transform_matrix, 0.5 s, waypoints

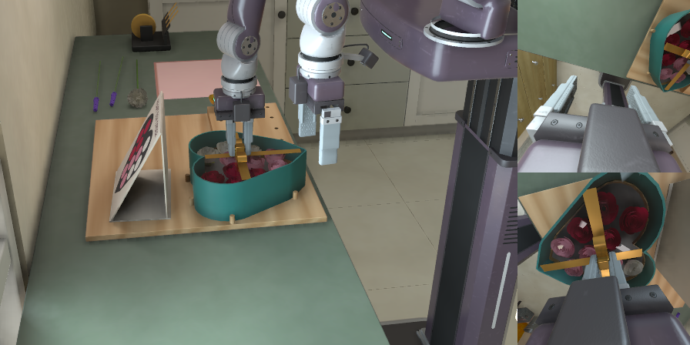R 411 -1 110, 0 0 -100, 100 -1 0, 21. L 316 251 240, -1 0 -100, 10 -100 0, 94. Base. Camera 586 1281 769, -14 -86 -48, -99 16 1
right matrix: 0.006 1.000 -0.001 0.411 1.000 -0.006 0.000 -0.001 0.000 -0.001 -1.000 0.110; gripper: 0.021
left matrix: 0.995 0.098 -0.011 0.316 0.098 -0.995 -0.003 0.251 -0.011 0.002 -1.000 0.240; gripper: 0.094
base: 0.000 0.000 0.000

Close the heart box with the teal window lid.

right matrix: 0.006 1.000 -0.003 0.411 1.000 -0.006 -0.001 -0.001 -0.001 -0.003 -1.000 0.114; gripper: 0.048
left matrix: 0.995 0.098 -0.012 0.317 0.098 -0.995 -0.002 0.251 -0.012 0.001 -1.000 0.240
